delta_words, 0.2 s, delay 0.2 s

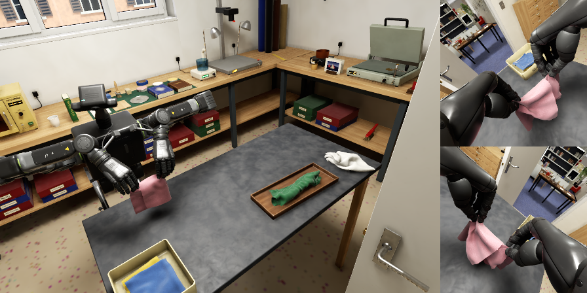R -374 630 740, 20 98 7, 79 -12 -60, 0, tips 19 40 124, 23 56 127, 4 52 125, -13 47 122, -27 49 110. L -286 631 805, -13 98 -17, -33 12 94, 0, tips 12 -43 124, 21 -52 126, 2 -53 127, -12 -47 122, -28 -49 109. Base. Camera 823, -4 54 84, 100 8 0

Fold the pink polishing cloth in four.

R near 1 tipaway 0t501533483i496477490m500491495l500500500 L right 0 tipaway 0t504484494i499513495m502509496r500500500l500500500 B497602500
